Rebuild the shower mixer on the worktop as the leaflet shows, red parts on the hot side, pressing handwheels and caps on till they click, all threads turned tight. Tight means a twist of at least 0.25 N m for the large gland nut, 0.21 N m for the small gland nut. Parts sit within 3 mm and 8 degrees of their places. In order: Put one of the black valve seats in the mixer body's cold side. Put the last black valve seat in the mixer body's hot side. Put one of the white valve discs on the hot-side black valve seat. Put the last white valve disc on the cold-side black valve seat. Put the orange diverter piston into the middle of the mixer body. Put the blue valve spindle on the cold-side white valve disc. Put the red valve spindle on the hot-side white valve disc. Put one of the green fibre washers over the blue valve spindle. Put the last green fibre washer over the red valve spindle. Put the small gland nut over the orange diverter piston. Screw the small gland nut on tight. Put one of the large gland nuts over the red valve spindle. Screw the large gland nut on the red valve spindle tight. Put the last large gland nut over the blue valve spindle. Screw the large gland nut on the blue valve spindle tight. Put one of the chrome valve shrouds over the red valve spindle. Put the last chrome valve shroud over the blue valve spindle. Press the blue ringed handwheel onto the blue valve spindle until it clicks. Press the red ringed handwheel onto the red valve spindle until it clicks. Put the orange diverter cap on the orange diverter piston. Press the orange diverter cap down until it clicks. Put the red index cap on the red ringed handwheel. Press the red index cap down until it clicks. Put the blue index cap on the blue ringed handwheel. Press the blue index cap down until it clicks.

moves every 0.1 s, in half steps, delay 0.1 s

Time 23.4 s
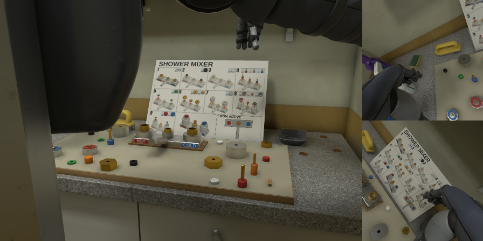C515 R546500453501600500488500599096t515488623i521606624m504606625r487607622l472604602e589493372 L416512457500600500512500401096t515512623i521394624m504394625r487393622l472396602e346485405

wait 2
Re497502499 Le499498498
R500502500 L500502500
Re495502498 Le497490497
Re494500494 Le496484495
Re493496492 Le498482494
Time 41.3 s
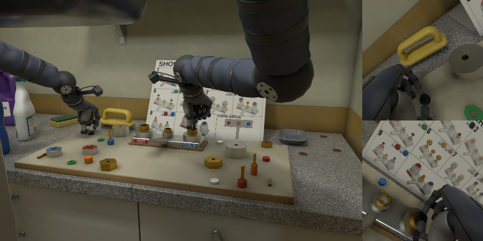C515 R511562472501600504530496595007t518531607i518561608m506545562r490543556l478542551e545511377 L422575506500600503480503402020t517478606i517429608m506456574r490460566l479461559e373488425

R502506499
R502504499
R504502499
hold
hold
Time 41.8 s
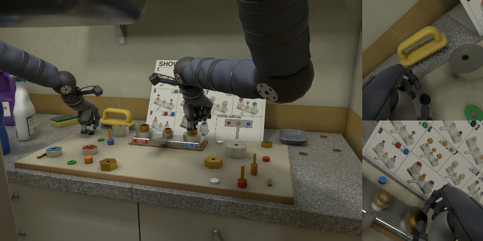C515 R512563472501600504530496595007t518531606i518561608m506545562r490543556l478542551e545512377 L422575506500600503480503402020t517478606i517429608m506456574r490460566l479461559e373488425

hold
Rt500502499i501496499
Rt500501500i500499500
Rt500498500i500502500
Rt500496501i500503500
Rt500496500i500504500
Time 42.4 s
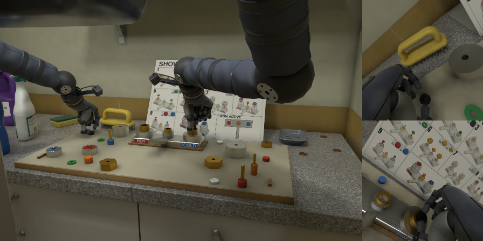C515 R512563472501600504530496595009t518530607i518563608m506545562r490543556l478542551e545512377 L422575506500600503480503402020t517478606i517429608m506456574r490460566l479461559e373488425

Rt499494500i499506500m500499503r500499502l500499501
Ri499506500m500499506r500497503l501497503
Rt499496500i499505499r500498506l501498505
Rt500499500i500501500m500500506r500499504
Rt500501500i500499500m500500505r500500503l500500502
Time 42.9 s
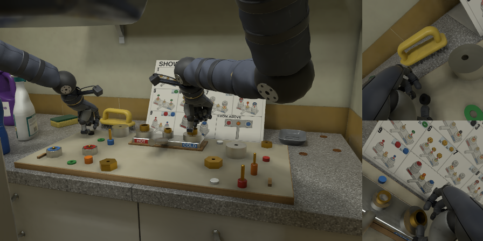C515 R512564472501600503530496595019t517523607i517570608m506544568r490540561l479539555e545512377 L422575506500600503480503402020t517478606i517429608m506456574r490460566l479461559e373488425

Rt500502500m500499505r500500502l500500502
Rr500500502
Rr500500502l501500502
R500494494t500498500i500503500r500500502 L500504500t501495500i501505500
R503484484500502500500t500497500r500500502l500500502 L498512501
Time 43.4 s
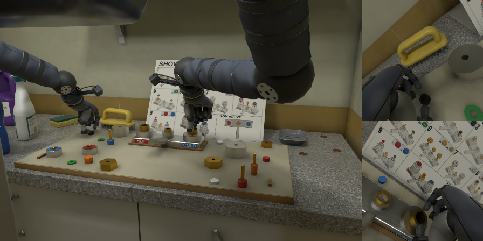C515 R512563472501600504530496595016t517525607i517569608m506543574r490540564l479539558e545512377 L422575506500600503480503402020t517478606i517429608m506456574r490460566l479461559e373488425

R506486462500504500500 L500514500i500505500
R512496435500506500500t500499500l500500501e531510456 Lt500498500i500505500
R515508413498508501500e538514438 Li500505500
R515514402498508501500e536516426 Lt500498500i501505500
R516518397500508500500e534514419 Lt500497500i501505500
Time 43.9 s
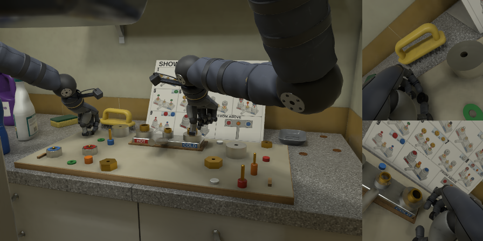C515 R514562456501600503534497594020t517522607i517572608m506543574r490540566l478539560e552514367 L422577506500600503480503402010t517472606i518437608m506456574r490460566l479461559e374489425

R515520396500508500500e533508417 Lt500496500i500505500
R515520396500508500500e531502418 Lt500500499i500501499
R518520397497510499500e527496419 Lt500498498i500503497m500500499r500500499l500500499
R518520397497510499500e525492420 Lt501495497i501505496m500500497r500500497l500500497
R515520396500508500500e527488419
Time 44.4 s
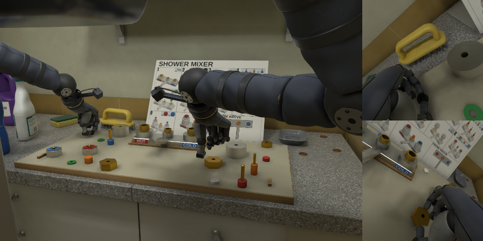C515 R519567427502600503542496591020t517522607i517572608m506543574r490540566l478539560e561516344 L422577506500600503480503402007t517470606i518440607m506456573r490460565l479461559e374489425

R513522409500508500500e520488430 L499494498t500495498i501507497m500500497r500500497l501500497
R511526433500508500500e510490450 L499484498m500500497r500500497
R505526460498506501500 L508472497502502499500m500500497l500500498
R501520483498504501500 L523462492499504498500m500500497r500500497l500500498
R501510496 L543460483500504500500
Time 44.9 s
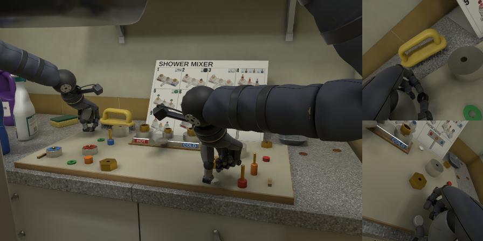C515 R521574409501600503548497588020t517522607i517572608m506543574r490540566l478539560e565513328 L424572505501600504479504402006t518469607i518439608m506456568r490460560l479460555e372488425

L564464472500504500500m500500497r500499497l500499498e504492507
L582470462500504500500e516498509
L588472460500504500500m500500497l500499498e525504511
L588476460498504501500m500499498r500499499e531508511
L588476461500504500500e535508511
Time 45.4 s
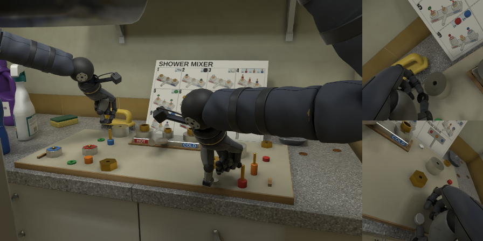C515 R522574408501600503549497587020t517522607i517572608m506543574r490540566l478539560e564513327 L443563496501600504475504403006t518469607i518439608m506456564r490459557l478459552e374487426

L585478463500504500500e538508512
L577482465500504500500r499499499l500499499
L564490472498504501500
L550502479500504500500
L529508486500504500500
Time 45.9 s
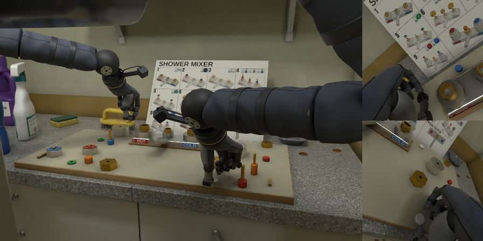C515 R522574408501600503549497587020t517522607i517572608m506543574r490540566l478539560e564513327 L464559487501600503472503404007t518469607i518439608m506455563r490458556l478458551e384489429

L510510492
L502508499
hold
hold
hold
L517500494
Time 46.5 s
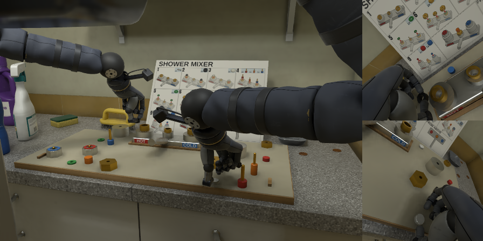C515 R521574408501600503549497587020t517522607i517572608m506543574r490540566l478539560e564513327 L466561486501600503470503405007t518469607i518439608m506455563r490458556l478458551e387491429

L534500488
L532502489
L521504495
L511506496
L502506499
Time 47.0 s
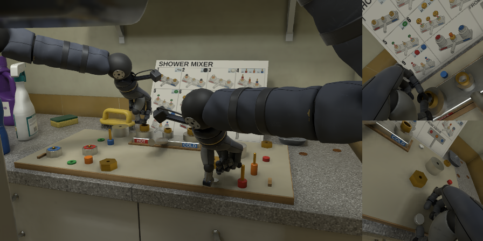C515 R522575408501600503549497587020t517522607i517572608m506543574r490540566l478539560e564513327 L472561484501600503470503405007t518469607i518439608m506455563r490458556l478458551e392492429

L498504501
hold
hold
L500502500
L500504500
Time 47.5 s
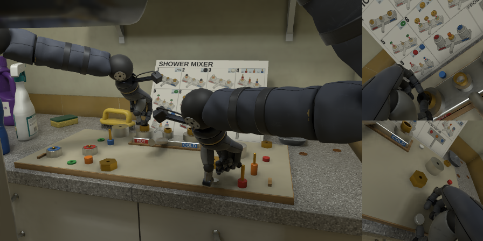C515 R522574408501600503549497587020t517522607i517572608m506543574r490540566l478539560e564513327 L473562484501600503470503405007t518469607i518439608m506455563r490458556l478458551e392493429

L500504500
L500506500e501496502
L497504499
hold
L498498501
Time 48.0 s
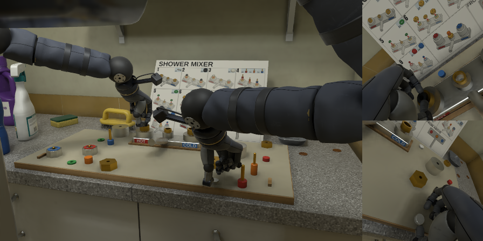C515 R522574408501600503549497587020t517522607i517572608m506543574r490540566l478539560e564513327 L472564484501600503470503405007t518469607i518439608m506455563r490458556l478458551e393493429

R500500500 Lt498495497r500499500
hold
L498500501
hold
hold
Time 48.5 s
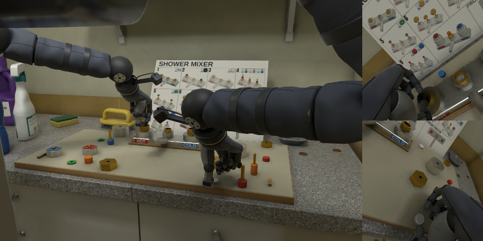C515 R522575408501600503549497587020t517522607i517572608m506543574r490540566l478539560e564513327 L473563484501600503470503405007t517469607i518439608m506455563r490457556l478458550e393492429

Lt500498499i501504499
Lt500500501i500501500
Lt500502500i500498500
Lt500503501i500497500
Lt499505499i499494499m500500501r500501501l500500501
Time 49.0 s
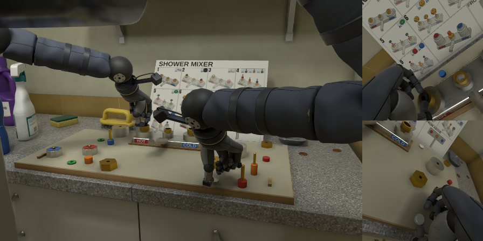C515 R522575408501600503549497587020t517522607i517572608m506543574r490540566l478539560e564513327 L472563484501600503470503405008t517470607i518438608m506455563r490457556l478458550e392492429

Lt500504500i499494500m500501505r500502503l500502504
Lt500502499m500500506r500503504l501503504
Li500498500m500500506r500501506l501501503
Lm500500506l501500502
Lr500500502l500500502
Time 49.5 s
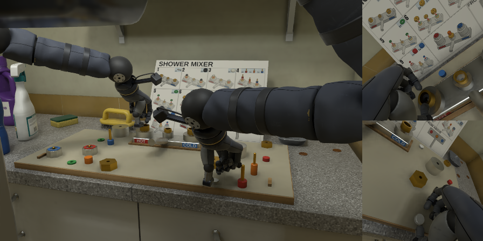C515 R522575408501600503549497587020t517522607i517572608m506543574r490540566l478539560e564513327 L472563484501600503470503405016t517474606i517431608m506456570r490460562l478460555e392492429

Lm500500503r500500502
Lr500500502l500500502
Lr500500502
L500494500r500500502l501500502
L502484499
L502468499
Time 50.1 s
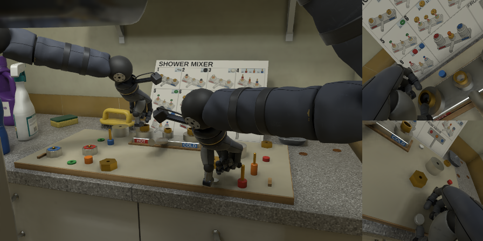C515 R522575408501600503549497587020t517522607i517572608m506543574r490540566l478539560e564513327 L472563484501600503470503405016t517475606i517431608m506456574r490460566l479461558e392492429

L502454499497500499500l500500501
L501448497496500501500
L502448499496500501500
L502458499496500501500
L500472500e497482510
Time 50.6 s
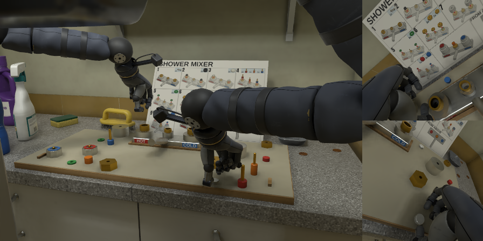C515 R522575408501600503549497587020t517522607i517572608m506543574r490540566l478539560e564513327 L473550484501600501470501404016t517475606i517431608m506456574r490460566l478461559e390488432

L500486500
L500494500
hold
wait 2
Lt504498501i499497502m500500501
Lt525485503i499480508m499501515r500501505l500500501
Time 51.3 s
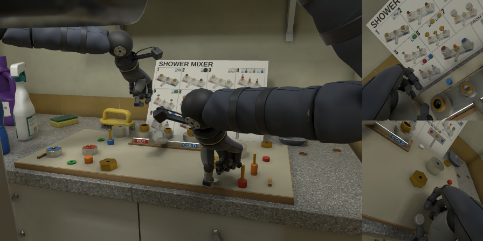C515 R522575408501600503549497587020t517522607i517572608m506543574r490540566l478539560e564513327 L473547484500600500470500404016t517475606i517431608m506456574r490460566l478461559e390486433

Lt543467496i501452505m497471546r498491534l500500516
Lt543451482i508442493m497418543r494449553l493478540
Lt521444469i510451481m499400511r493406530l481435535
Lt495452469i508475485m501428484r494414499l482424510
Lt486472482i504490491r499453482l488444485
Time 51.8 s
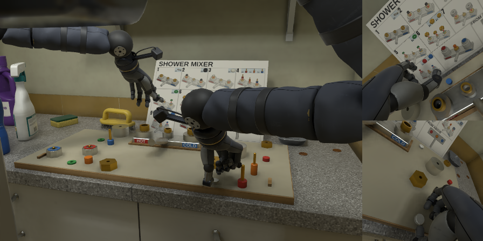C515 R522575408501600503549497587020t517522607i517572608m506543574r490540566l478539560e564513327 L473547484500600500470500404035t570425592i523367606m503381624r484408622l471435602e390486433

Lt492490493i500501501m500494495l497478486
Lt497506505i494522519m499519511r501505503l499495495
Lt495521512i490555529m499567515r502544516l502516510
Lt484535513i493579522m501595483r505586496l511559512
Lt472543503i498568506m503575457r506583459l517577481
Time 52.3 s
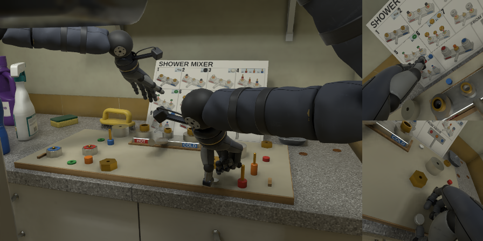C515 R522575408501600503549497587020t517522607i517572608m506543574r490540566l478539560e564513327 L473547484500600500470500404008t556406582i520383619m503382623r483378614l460385592e390486433

Lt473536495i501535497m501533458r506546448l513556459
Lt481523495r502511467l509519466
Lt491508496i500505499m501502493l503502488
Lt497502497i500503499m501500495r500500497l501500495
L500502500501500497500t498502499
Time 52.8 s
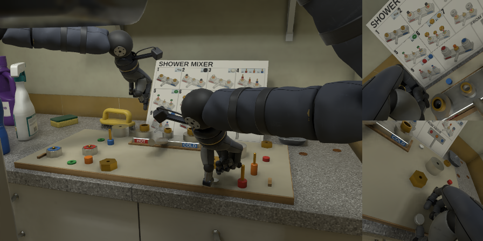C515 R522575408501600503549497587020t517522607i517572608m506543574r490540566l478539560e564513327 L473547484500600500470500404000t523454583i517449626m506457578r490460567l478462564e390486433

L497506499505500496500t498502499i500502500
L495512498514500491500t498502499i500501500
L494518496523500486500
L494518494530500481500t500500499
L496516493531500481500
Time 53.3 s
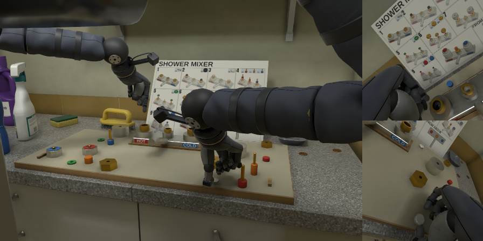C515 R522575409501600503549497587020t517522607i517572608m506543574r490540566l478539560e564513327 L472550484507599510471512405000t521456581i517452625m507457574r490460566l478462560e386489430

L496514495526500483500
L499508496515500489500e488516483
L499504498507500496500
hold
hold
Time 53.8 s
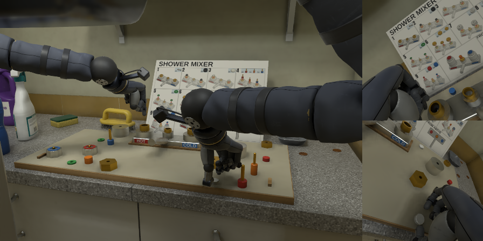C515 R522574408501600503549497587020t517522607i517572608m506543574r490540566l478539560e564513327 L472552483519594529474533409000t521456580i517452625m507457574r490460566l478462560e381496423

hold
L498520501
L498540501
L497542497
L497534497
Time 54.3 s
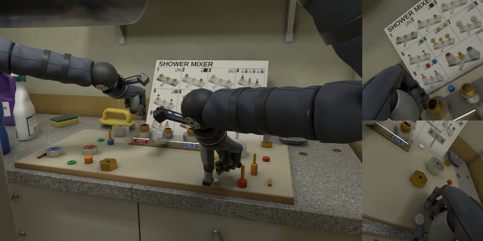C515 R522575408501600503549497587020t517522607i517572608m506543574r490540566l478539560e564513327 L472557483519594529474533409000t521456580i517452625m507457574r490460566l478462560e382498422

L497526499
L500518500
L503510503
L510506503
R501502502 L515506506
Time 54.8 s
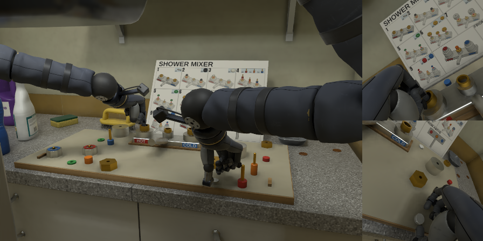C515 R521574408501600503549497587020t517522607i517572608m506543574r490540566l478539560e564513327 L471562483519594529474534410000t521456580i517452625m507457574r490460566l478462560e384500420

L516504505
L511504496
L508502487500500500500e503500501
L503502484
L500500487
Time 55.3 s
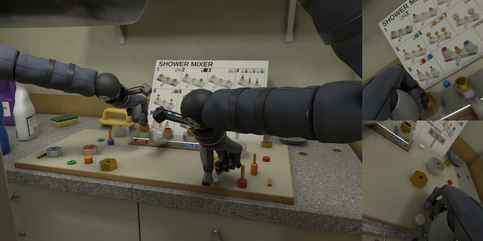C515 R521575409501600503549497587020t517522607i517572608m506543574r490540566l478539560e564513327 L473562483518594529474533409000t521456580i517451625m507457574r490460566l478462560e385500421

L495502491
L491500499i500504499
L493492504
L498480507i501505498
L500458506i500501500
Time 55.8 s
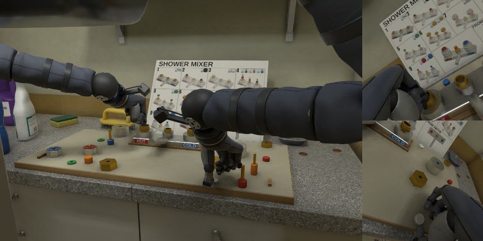C515 R522575408501600503549497587020t517522607i517572608m506543574r490540566l478539560e564513327 L472562482519594529474533409000t521456580i517452625m507457574r490460566l478462560e383500421

L501446504
L501462502
hold
Li500498501
hold
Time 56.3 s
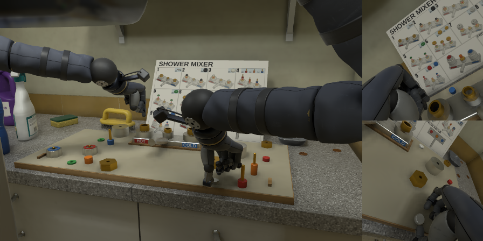C515 R522575408501600503549497587020t517522607i517572608m506543574r490540566l478539560e564513327 L472553483518594529474533409000t521456580i517454624m507457574r490460566l478462560e381497423

L500502500
L500518500e506502500
L500534500e510508499
L501536502
L501532502
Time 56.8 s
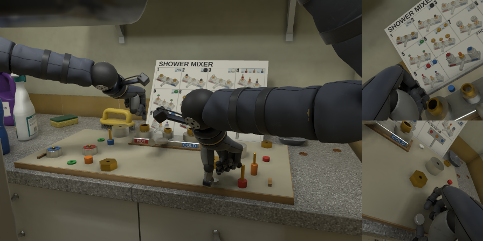C515 R522575408501600503549497587020t517522607i517572608m506543574r490540566l478539560e564513327 L472556484518594529474533409000t521456580i518452625m507457574r490460566l478462560e382497422

L500524500
L501518496
L503510490
L504504486
L499502485
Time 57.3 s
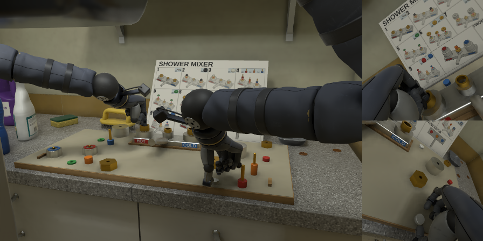C515 R522575408501600503549497587020t517522607i517572608m506543574r490540566l478539560e564513327 L472562483518594529474533409000t521456580i517451625m507457574r490460566l478462560e384500421

L492504490i500503499
L487506500
L485506507
L486504513
L491504518i500505498
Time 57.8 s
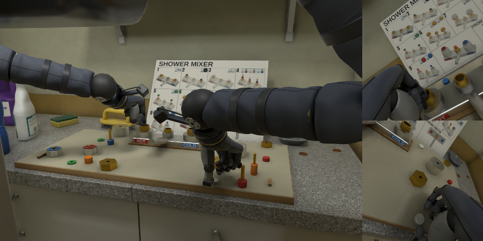C515 R522575408501600503549497587020t517522607i517572608m506543574r490540566l478539560e564513327 L471562482519594529474534410000t521456580i517448626m507457574r490460566l478462560e383500420

L501504516i500505498
L510504511i500503499
L515500501
L513500489
L507498483i499498501
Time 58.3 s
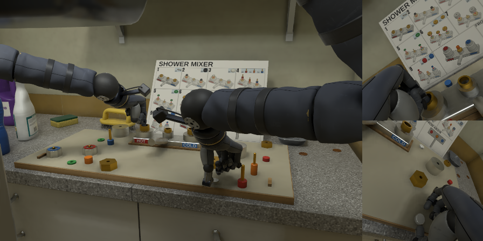C515 R521575408501600503549497587020t517522607i517572608m506543574r490540566l478539560e564513327 L472563485518594529474533409000t521456580i518457623m507457574r490460566l478462560e385500421

L501498483i500499500e492496501
L493500492i500501500
L491498499
L498488505
L505474509
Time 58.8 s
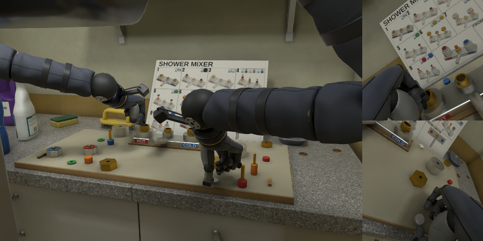C515 R522575408501600503549497587020t517522607i517572608m506543574r490540566l478539560e564513327 L471562482518594529474533409000t521456580i517453624m507457574r490460566l478462560e383500421

L506458506i500499500
L503450501
L500466500
hold
hold
